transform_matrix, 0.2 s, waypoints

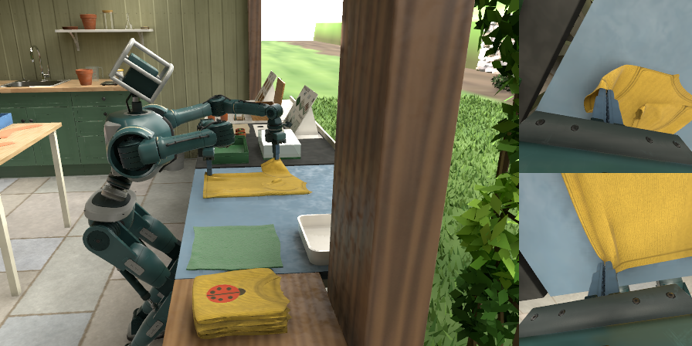R 287 135 840, 0 4 -100, 1 -100 -4, 2. L 588 194 884, 5 3 -100, 40 -92 -1, 2. Base. Camera 372 -1655 1454, 7 94 -33, 100 -8 -1
right matrix: 1.000 0.006 -0.001 0.287 0.007 -0.999 0.042 0.135 -0.001 -0.042 -0.999 0.840; gripper: 0.002
left matrix: 0.917 0.396 0.050 0.588 0.395 -0.918 0.030 0.194 0.058 -0.008 -0.998 0.884; gripper: 0.002
base: 0.000 0.000 0.000

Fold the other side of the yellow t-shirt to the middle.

right matrix: 1.000 0.005 -0.005 0.285 0.006 -0.990 0.141 0.117 -0.004 -0.141 -0.990 0.855; gripper: 0.001
left matrix: 0.967 0.245 0.074 0.584 0.237 -0.966 0.105 0.150 0.097 -0.084 -0.992 0.923; gripper: 0.000
base: -0.001 0.000 0.000
